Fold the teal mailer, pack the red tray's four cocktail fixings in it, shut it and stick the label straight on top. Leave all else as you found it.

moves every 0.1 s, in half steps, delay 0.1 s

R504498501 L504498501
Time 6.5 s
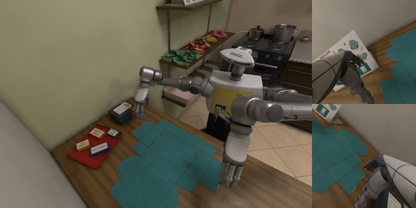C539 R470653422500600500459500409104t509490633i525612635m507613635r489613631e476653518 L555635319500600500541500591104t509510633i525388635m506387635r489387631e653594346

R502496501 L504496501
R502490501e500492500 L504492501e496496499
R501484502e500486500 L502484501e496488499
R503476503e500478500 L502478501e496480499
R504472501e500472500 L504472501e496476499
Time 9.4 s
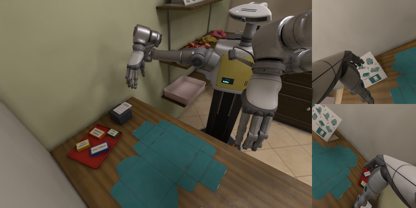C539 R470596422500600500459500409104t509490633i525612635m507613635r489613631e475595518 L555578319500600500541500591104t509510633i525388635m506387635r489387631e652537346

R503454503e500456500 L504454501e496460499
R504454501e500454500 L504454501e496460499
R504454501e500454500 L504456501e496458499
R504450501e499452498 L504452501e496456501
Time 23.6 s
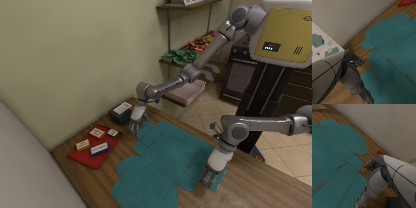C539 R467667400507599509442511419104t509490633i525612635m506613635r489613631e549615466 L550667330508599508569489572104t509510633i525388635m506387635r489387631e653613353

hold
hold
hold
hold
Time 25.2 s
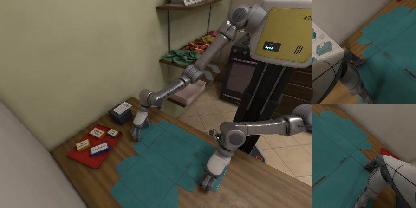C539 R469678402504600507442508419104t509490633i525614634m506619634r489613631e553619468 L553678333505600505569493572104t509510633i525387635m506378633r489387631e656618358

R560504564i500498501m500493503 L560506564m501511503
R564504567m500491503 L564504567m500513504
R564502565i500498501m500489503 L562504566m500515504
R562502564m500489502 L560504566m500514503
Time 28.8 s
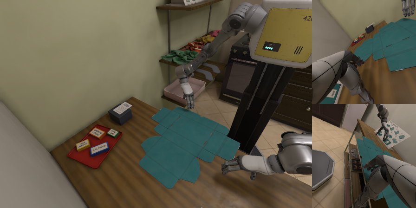C539 R548672462500600500527500404104t509490633i525611635m507612636r489613631e599610546 L580666328483598505594518472104t509510633i525388635m506387635r489387631e695593316

hold
hold
R501500498 L502500501
L502500501
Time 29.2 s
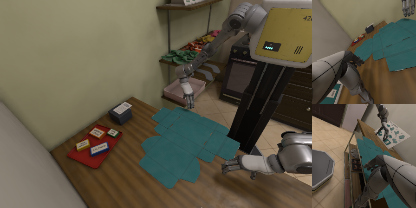C539 R548672462500600500527500404104t509490633i525611635m507612636r489613631e599610546 L580666328483598505594518472104t509510633i525388635m506387635r489387631e695593316

R502500501
R502500501
hold
L502500501
Lt500496501i500497499
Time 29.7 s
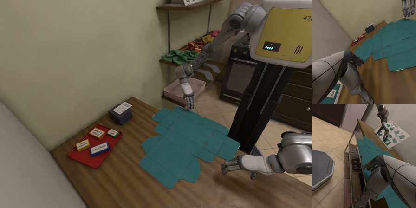C539 R548673462500600500527500404104t509490633i525611635m507612636r489613631e599610546 L580666328483598505594518472104t509510633i525388635m506387635r489387631e695593316

Lt504475505i501486494m500492499r500497499
Lt510436500i503471483m500473494r498485495
Lt517408480i503466476m499464488r495472488
Lt516418467i503471475m498467484r494466480
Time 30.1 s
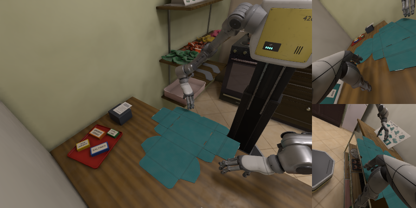C539 R548673462500600500527500404104t509490633i525611635m507612636r489613631e599610546 L580667328483598505594518472071t519447634i527361621m506360629r486370626e695593316

Li502485485m499476483r495479485
Lr497490491
Lt502492492i500499498m500493493r499494493
Lt501495494
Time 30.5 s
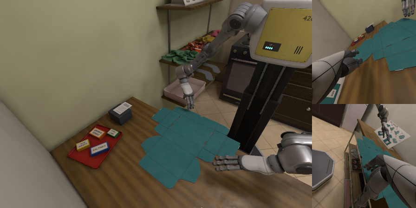C539 R548673462500600500527500404104t509490633i525611635m507612636r489613631e599610546 L580667328483598505594518472042t530399605i529346605m505336612r481347609e695593316

Rt500504501i500504499m500501500
Rt504525505i501516493m500510499r500503499
Rt510564500i503531482m499524494r498515495 Lm500500499
Rt517592480i503535475m498539484r495528488
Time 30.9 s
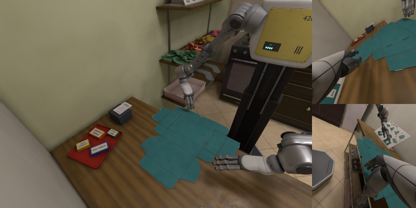C539 R548673462500600500527500404092t513519638i526629627m507625634r488619630e599610546 L580667328483598505594518472040t530396601i529345604m505335611r481344605e695593316

Rt516582467i502522482m498535482r494534479
Rm499523485r495521485
Ri501503496m500512490r497511491
Rt502508492i501504495m500506493r499507493
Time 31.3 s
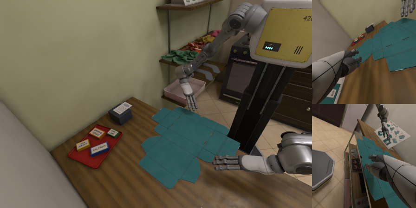C539 R548673462500600500527500404041t529599607i528651609m505662614r481652610e599610546 L580667328483598505594518472040t530396601i529345604m505334610r481344605e695593316

Rt501505494m500503496
R502506501r500500499 L501514502501500502500
R502522501r500499500 L499542504502500509500
R502538501r500499500 L496566505502500513500
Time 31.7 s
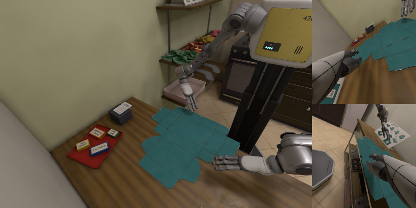C539 R548675462500600500526500404039t530604601i529655605m505665610r482652611e599611545 L579670328481598506594520472040t530396601i529345604m505334610r481344605e694595318

R502546501r499504494 L494578507504500516500
R502550501 L494570505504500514500
R502552501 L497550503503500511500
R504550501e506518481 L498526499
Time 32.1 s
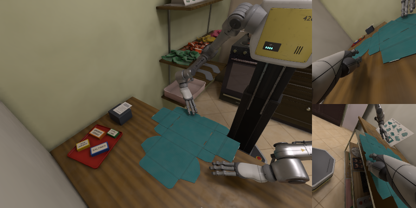C539 R547685462500600500527500404039t530604601i529655605m505665610r481653610e600613542 L577684329471595509592530473040t530396601i529345604m505334610r481344605e689597320

R504544501m500499501e506518481 L501510502501500502500
R504530501m500500501r500503495 L502500501
R502514501r500503495
Rr500503495
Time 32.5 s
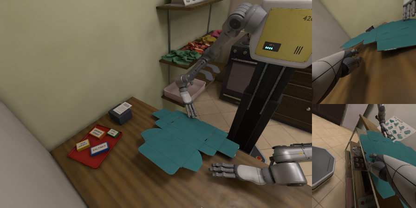C539 R548692462500600500527500404040t530604601i529655605m505666610r481654608e601616540 L577686329470595509591531473040t530396601i529345604m505334610r481344605e686595318

Rr500503495
Rr500503494
Rm500500499r500503494
Rr500503494
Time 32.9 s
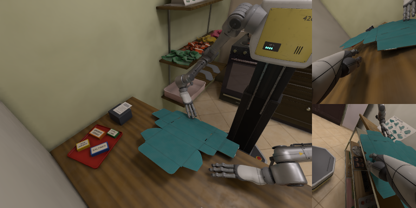C539 R548692462500600500527500404039t530604601i529655605m505665611r481655607e601616540 L577686329470595509591531473040t530396601i529345604m505334610r481344605e686595318

Rr499503494 L503496503
Rr499503493
Rr499504492 L503496503
Rm500499502r499503493
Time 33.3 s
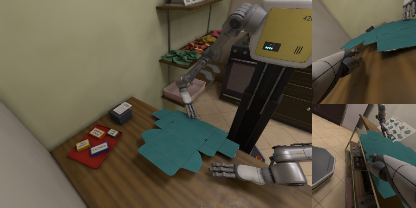C539 R548692462500600500527500404040t530604601i529655605m505666609r481658601e601616540 L577685329470595509591531473040t530396601i529345604m505334610r481344605e687596319

Rr500499502
Rm500499501r500497506 L496498505
L471504521499502504500
L443508537500506506500e442518527
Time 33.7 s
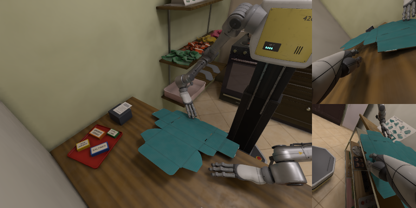C539 R548692462500600500527500404039t530604601i529655605m505665610r481657604e601616540 L575686331470595509591532473040t530396601i529345604m505334610r481344605e685597320

Rm499500501 L418510553502510509500e429540550
Rm499499501 L410510559503510509500e429556571
Rm499499501 L426512553504508507500e438552569
R502496501m499500500 L447506537502506507500e451532552
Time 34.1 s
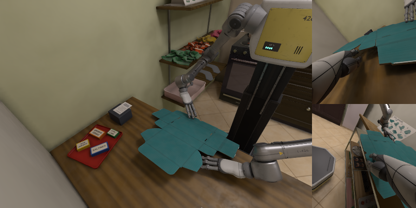C539 R548692462500600500527500404039t530604601i529655605m505665610r481657605e601616540 L558688341465593514587537468040t530396601i529345604m505334610r481344605e671606332

R504486499 L473502519e472516529
R505472497500502500500 Lm500500501
R505450491500508500500m501500500
R506434479499512502500
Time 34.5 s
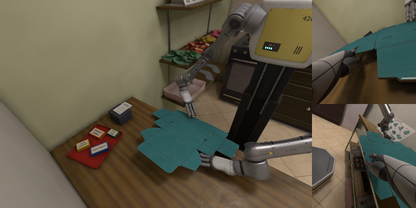C539 R548687462500600500525500403040t530604601i529655605m504666610r481657605e601615541 L554689344464592514586539467040t530396601i529345605m505334610r481344605e668608335

R512440453496518501500
R515458427492524500500e533536460 Lm500500499
R518478403490528499500e543556432 L502498501
R520490389489530501500e551562413 Lm500500499
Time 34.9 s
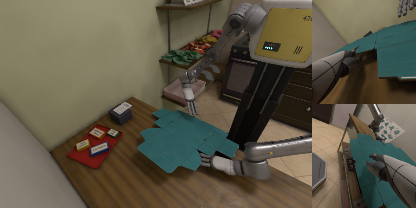C539 R550678448500600495509495401040t530604601i529655605m505666610r481657605e607621535 L554689344464592514586539467039t530396601i529345604m505335610r481344605e668608335

R521494381489532501500e557560400
R520496383487534502500e558552396
R522500385487532502500e542538414 Lm500500501
R521504394489530503500e521526437
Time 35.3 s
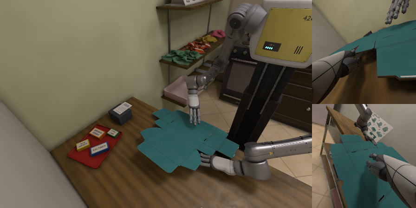C539 R554677424498599488485487402040t530604601i529655605m505666610r481657605e618631516 L554689344464592514586539467040t530396601i529345604m505335610r481344605e668608335

R517516415491522502500e506516458 Lm499500500
R513532443493514502500e500510473
R508548473496508501500e483502501 Lm500500499
R504556493e476498512
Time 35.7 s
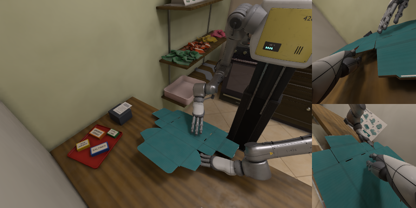C539 R556683410496599484474483405040t530604601i529655605m505666610r481657605e618633510 L554689344464592514586539467039t530396601i529345604m504335611r481344605e668608335

R501556502 Lm501499499
R501550504m500498502
R503536503t500499502m500495505r500498502
Rt499497504m500495506r500497504 Li500497497
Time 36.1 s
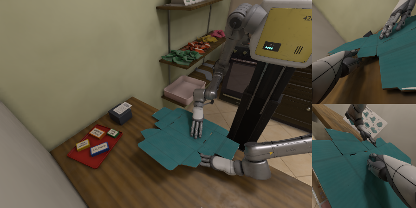C539 R556691410494598480473479406038t532609594i529656603m505670604r481659601e616633512 L554689344464592514586538467039t530396601i529348607m505334610r481344605e667608335

R503518503t499495507i499498502m500495506 Li500496496
Rr501496505 Li500496495
Rt498492510i500498503m500495507 L502490501i500497496
Rt497491512i500498503m500494508r501495505 L507470506500506500500
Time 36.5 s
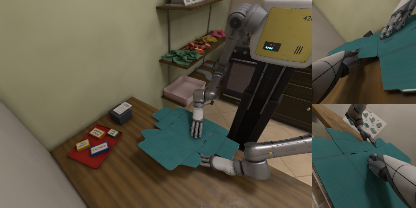C539 R556691410494598479473478406037t532610594i529656603m505670604r480659602e616633512 L554689344464592514586538466039t530396601i529347607m505334610r481344605e667608335

Rt497490513i500497503m500493509r501494507 L513446512500512500500i500495494
Ri500498502m500491511r501494507 L522432523500516500500
Rt497490513i500498502m500490511 L531430536500516500500i501495493e526444441
Rr501495506 L543442550501514498500
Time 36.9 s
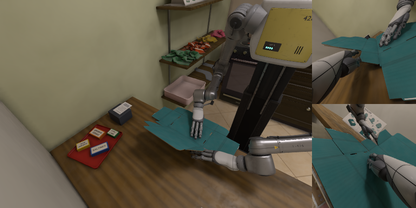C539 R556691409494597478473478406035t532609595i529654605m504667608r481656605e616633512 L558678347466593516583537458040t530396601i527345605m505334610r481344605e671599325

Rm500491509 L551454561502514501500i502496495
Rt497488513i500501499m500492508r501497503 L557474569502514501500i502498497
Rt497487514 L557490573502514501500i503498497
Rt496487515m501494507 L556508571502512501500i503499498
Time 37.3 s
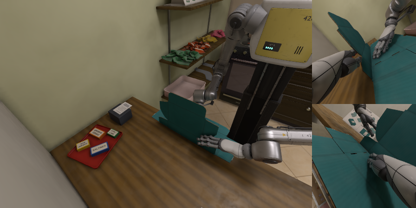C539 R556691409495598479473478406034t532609595i529654605m504664611r481654608e616633512 L569672360468593519579537451041t530396601i527343601m505334610r481344605e680596320

Rt496486515r501500500 L548520564500512500500i504500501
Rm501494506 L536522548500510500500i504501502
Rt496486516m501494506r500501499 L524516532
Rt496485516m501495505r500501499 L511508514i504501501
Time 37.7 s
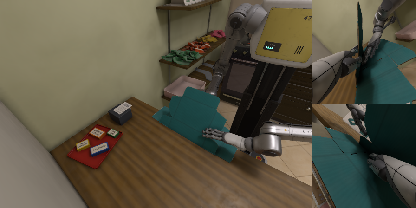C539 R556691409495598479473479406034t532609595i529655605m505665611r482654608e616633511 L576676370469593522576537447041t530396601i528343602m505334610r481344605e685601323

Rt496484517r500501499 L496498499t500501502i504501502
Rt495483518r500501498 L478484475499498502500i503502502
Rt496484518r499501498 L463476456498494501500t500499499
Rm501495505 L448480437498488499500i500501501
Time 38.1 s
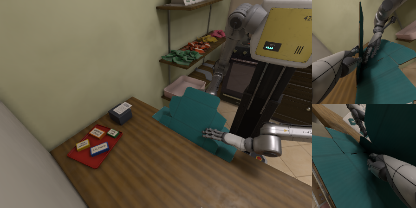C539 R556691409495598479473479406036t531608596i529655605m505665611r481655606e616633511 L573674365468592521577538449041t530396602i531344603m505334610r481344605e682598321

Rt496483519 L437492425498486499500i500502502e446470492
Rr500501500 L434514422500484500500i499502503e446496513
Rt495482519m501496504 L438534427500484500500
Rt495480521 L451550441500486500500i499500501
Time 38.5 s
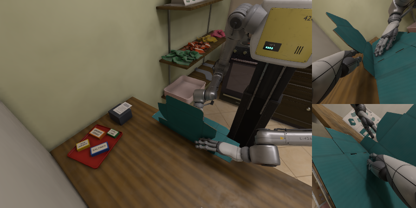C539 R556691409495598479473479406035t531608596i529655605m505664611r481657605e616633511 L560677350467593518582538457039t530395601i530346605m505334610r481344605e672597324

Rm501497504 L462552453498488499500i499499499
Rt495479521 L481536473498492499500i499500499
Rt494478522m501497503 L493514489i499498498
Rm501497503 Li500498498
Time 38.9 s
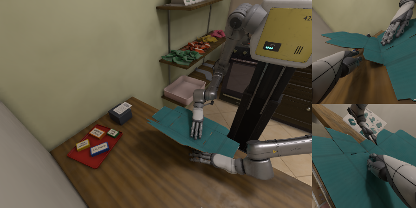C539 R556691409495598479473479406036t531607596i529655605m505665612r481657605e616633511 L554684343466593516584538462039t530395601i529347607m505334610r481344605e667604331

Rt494476523
R503518509m501498502 Li500498497
Rt494476523 Li500499498
Li500501500
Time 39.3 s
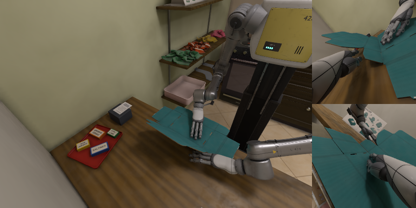C539 R556691409495598479473479406038t531605596i529655605m505664611r481657605e616633511 L555684343466593516584538462040t530395601i529344603m505334610r481344605e667604331

Rt496484519m501499501 L499500502
Rt496486518 Li500501501
R503518511508498500500t496487517
Rt496483519
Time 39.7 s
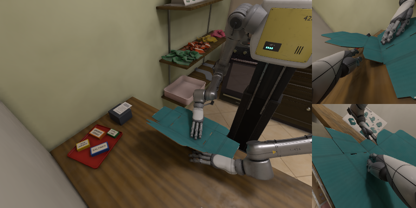C539 R556691409495598480473479406037t531607595i529655605m505665610r481657605e616633511 L554684343466593516584538462040t530395601i529345604m505334610r481344605e667604332

Rt496485517m501498502
Rt496486517 L517494492499498498500
Rt496487516 L543490475496494493500
R502510507t497490513 L569484456495490490500
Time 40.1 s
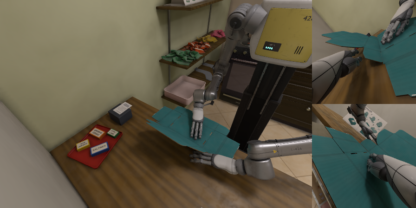C539 R556691410495598480473479406036t532608595i529655605m505666609r481657605e616633511 L558684341468594514586535463040t530395601i529345604m505334610r481344605e670601328

R502498507t497489514m500498503 L587482447495490488500e568452439
R502480507t497490513m500497504 L589482453496490486500e581476459
R502462507m500498503 L580482470496492486500
R504454516506496500500t498494507m500501499 L571484498495496488500
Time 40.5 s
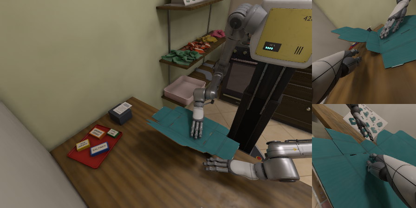C539 R556687410495598482473482405043t529600605i529655605m505664613r481657605e616633512 L575680331476597508591526468040t530395601i529345604m505334610r481344605e686596319

R507456533504494499500t501503497 L567486528495500488500
R513468556504488499500t501506495m500502498 L571488557496504486500
R520482575502482499500t501505495 L578486575494508484500
R523494584501472498500e454446599 L574488582494510486500
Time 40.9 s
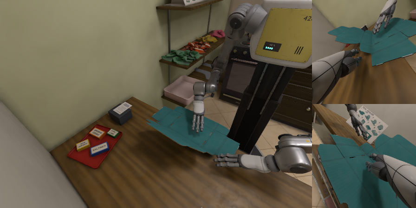C539 R558680420496599485481484403041t530603602i529655605m505666610r481657605e613627523 L590678340485599505592516465040t530395601i529345604m505334610r481344605e702600321

R525504583497466497500m500501498 L556490584496512486500
R526510581496460499500 L520494585497514489500
R525512576494460498500m500500499 L477498583498516493500
R525514578494460498500m500499501e401406575 L444502583499518496500
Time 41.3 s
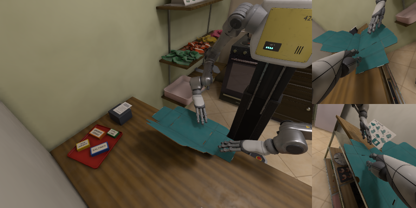C539 R564681436501598482507482402040t530604601i529655605m505667609r481657605e598612544 L596677357493600503590508456040t530395601i529345604m505334610r481344605e703604324

R525514578495460496500e397404559 L426504580501520498500
R527514579495460496500e398406543 L418506580500522500500
R527512577494460498500e408414527 L417510575502522501500
R526514568494464498500e434438512 L427514564501520502500
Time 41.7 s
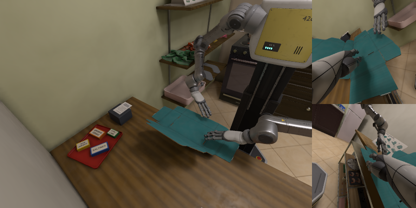C539 R570684452507598479534478408040t530604601i529655605m505666610r481657605e580593553 L579678373495600504582506443040t530395601i529345604m505334610r481344605e681606328

R519520554495472496500 L442520547499516502500
R513540533495482496500 L465528525499510502500
R508564515493490496500 L488538507
R506574502493496496500 L506544495
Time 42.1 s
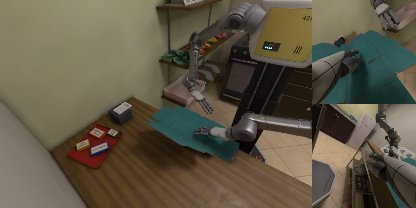C539 R572693460512596476546473415040t530604601i529655605m505666610r481657605e577593552 L570684379495600504577507437040t530395601i529345604m505334610r481344605e669606333

R503566497495500496500 L510544495
R501548496497500497500 L508534494500500500500
R497524495 L509526497i500500501m499503504
R488508486 L507522498m499504505
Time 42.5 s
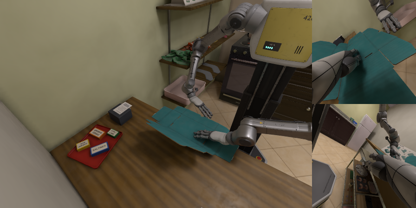C539 R573703459515595473546469417040t530604601i529655605m505666610r481657605e580602546 L571689379492599506577511437037t532390594i529343603m506330605r482342603e670608334

R477500472 Lm498505506r499502503
R471498464 L506516500t498507509i499503503
R470496462 Lt498508510m498506507r499503504
R479498471 Lt498508511m498506508r499502502
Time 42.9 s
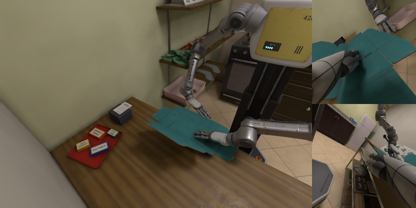C539 R567703453515595473546469417040t530604601i529655605m505666610r481657605e576605542 L571690379490599508577512437037t532390594i529344603m505331605r481342604e670608334

R490498485 Lt498509511m498506508
Lt497510513m498508509r499502502
Li500503503m498509510r500503503
R501496498 Lt497511513m498509510r500503503
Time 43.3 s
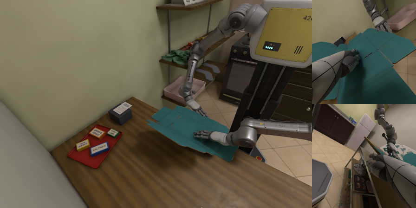C539 R566703451515595473546469417040t530604601i529655605m505666610r482656606e575606541 L571689379490599508577512437037t532391595i529345604m505332607r481343605e670608334

R497484497502500501500r499500499 Lt496514515m498509510r500503503
R489464495505498504500e470472510 Lt496514515i500503503m498510511
R481444492511498505500r498501498 Lt496515517i500503503m499510511
R480428490515496506500 Lt496516518i500503503m499510511r500502503
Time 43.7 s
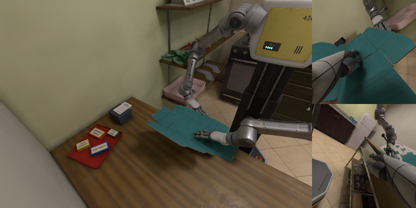C539 R564697451513596476547473416040t530604601i529655605m505666610r482656606e571601543 L570689379490599508577513437037t531393597i528346605m504333608r480344606e670608334

R479418485518494510500 Li501503503m499510511
R476418482519494512500 Li501502503
R472424475521494513500 Lm500510510r501501501
R465432464525492516500 Lt496516517i501501502
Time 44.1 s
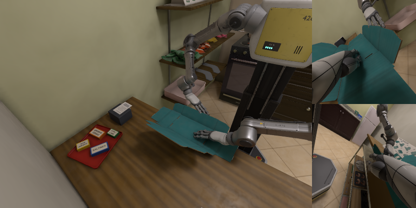C539 R558682448505599491552489416040t530604601i529655605m505666610r482655606e560590544 L570689379490599508577513437037t531393597i528347607m504334609r480345607e670608334

R459448456526494516500 Li501499500r501500500
R453462448526496518500r497503496 Li501499499m500510510
R455478449523496515500r495504496 Lt496517517r501500499
R463494456519498512500r494504495 Lt496516517i500498497
